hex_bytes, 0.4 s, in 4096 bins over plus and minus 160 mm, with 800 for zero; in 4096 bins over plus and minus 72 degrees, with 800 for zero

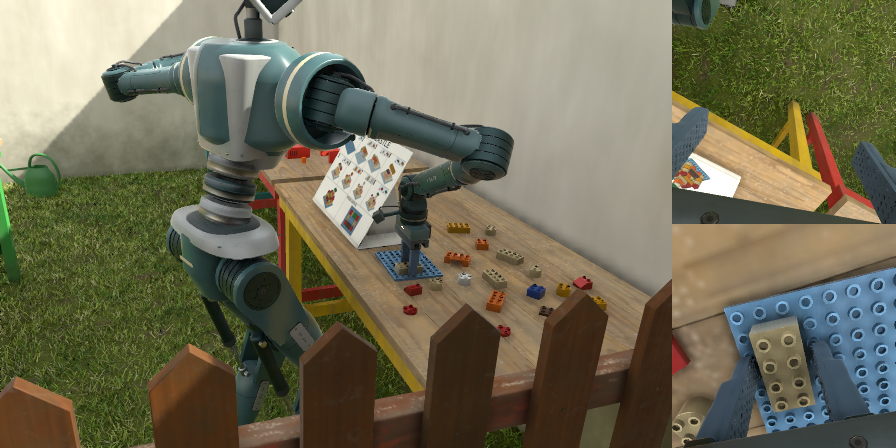R 195 629 1293, -1 100 1, -25 -2 97, 43. L -305 370 1687, 0 100 0, -63 0 78, 110. Base. Camera 653, 1 37 93, 100 -2 0

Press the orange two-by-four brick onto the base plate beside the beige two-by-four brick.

7D67CA6908078008557E8800800800800800800000800800800
